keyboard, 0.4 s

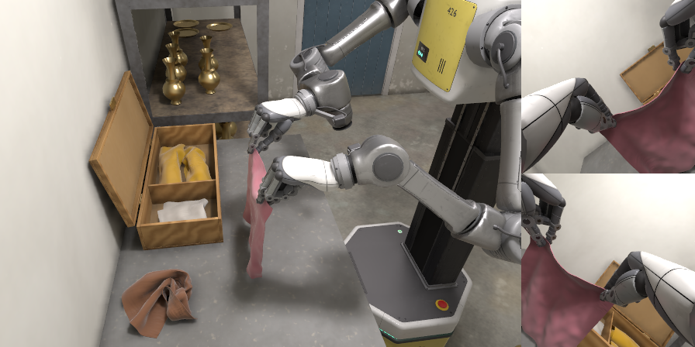R -15 490 725, -52 82 -22, -76 -57 -33, 0, tips 18 46 135, 17 60 136, 7 48 68, -11 47 60. L 9 489 545, -57 82 1, 82 57 -1, 0, tips 18 -45 135, 17 -60 136, 7 -49 67, -11 -47 60. Base. Camera 742, 0 61 79, 100 0 0

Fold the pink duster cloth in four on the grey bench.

R> a2 L> a2 thumb 0 0 1
